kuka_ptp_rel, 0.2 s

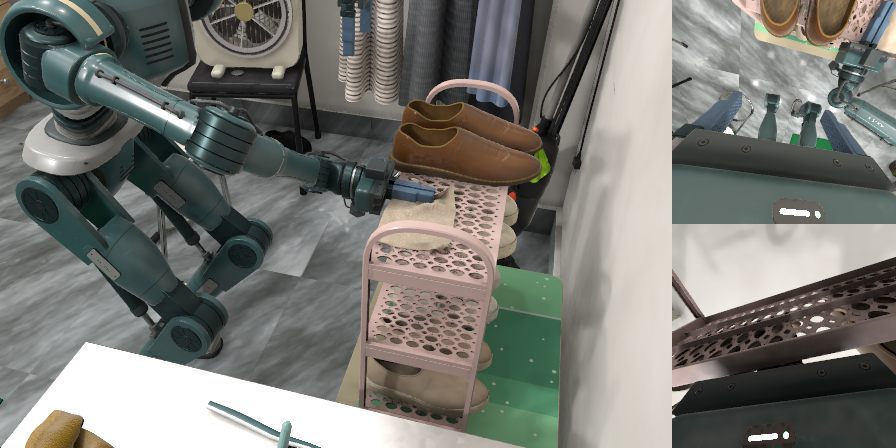R joints 78 13 -124 84 -16 -80 -49, 624 -57 783, 100 -1 -3, 1 100 6, 3. L joints 108 34 -87 98 -73 101 -114, 441 128 986, 0 0 -100, 0 -100 0, 110. Torso joints 270. Camera 744 -1042 1452, -23 77 -60, 96 28 0

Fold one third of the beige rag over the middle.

R: PTP_REL {A1 -0.80, A2 3.12, A3 3.70, A4 2.65, A5 -2.04, A6 0.35, A7 10.83}
R: GRIP(5.5)
L: PTP_REL {A1 0.00, A2 0.10, A3 0.01, A4 0.08, A5 0.00, A6 -0.01, A7 -0.01}
